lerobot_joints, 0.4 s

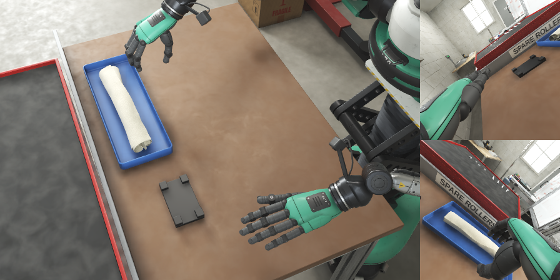R joints 91 35 -52 76 52 -77 24, 715 -201 148, 12 1 -99, 99 12 12, 61, tips 15 9 125, 21 85 126, 4 85 125, -13 85 121, -27 87 109. L joints 94 82 -82 119 48 -43 54, 592 297 73, 36 -9 -93, -93 3 -37, 29, tips 56 -104 74, 27 -143 97, 4 -153 102, -18 -144 98, -40 -123 85. Torso joints 167. Base. Camera 894 660 948, -22 -57 -79, -93 36 0
{"right_j1.pos": 90.9, "right_j2.pos": 34.6, "right_j3.pos": -51.8, "right_j4.pos": 75.6, "right_j5.pos": 52.2, "right_j6.pos": -76.9, "right_j7.pos": 23.8, "right_grip.pos": 63, "right_thumb_x.pos": 14.9, "right_thumb_y.pos": 9.0, "right_thumb_z.pos": 124.5, "right_index_x.pos": 20.8, "right_index_y.pos": 84.7, "right_index_z.pos": 125.7, "right_middle_x.pos": 3.9, "right_middle_y.pos": 84.9, "right_middle_z.pos": 125.2, "right_ring_x.pos": -12.6, "right_ring_y.pos": 84.8, "right_ring_z.pos": 121.1, "right_little_x.pos": -27.2, "right_little_y.pos": 86.5, "right_little_z.pos": 109.4, "left_j1.pos": 93.9, "left_j2.pos": 81.6, "left_j3.pos": -82.4, "left_j4.pos": 118.7, "left_j5.pos": 47.6, "left_j6.pos": -42.5, "left_j7.pos": 54.4, "left_grip.pos": 31, "left_thumb_x.pos": 55.9, "left_thumb_y.pos": -103.9, "left_thumb_z.pos": 74.1, "left_index_x.pos": 26.9, "left_index_y.pos": -143.4, "left_index_z.pos": 96.9, "left_middle_x.pos": 4.5, "left_middle_y.pos": -153.1, "left_middle_z.pos": 101.7, "left_ring_x.pos": -17.7, "left_ring_y.pos": -144.5, "left_ring_z.pos": 97.6, "left_little_x.pos": -39.8, "left_little_y.pos": -123.0, "left_little_z.pos": 85.3, "t1.pos": 166.7, "forward.pos": 0.0, "left.pos": 0.0, "turn_left.pos": 0.0}

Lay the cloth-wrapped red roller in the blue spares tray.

{"done": true}
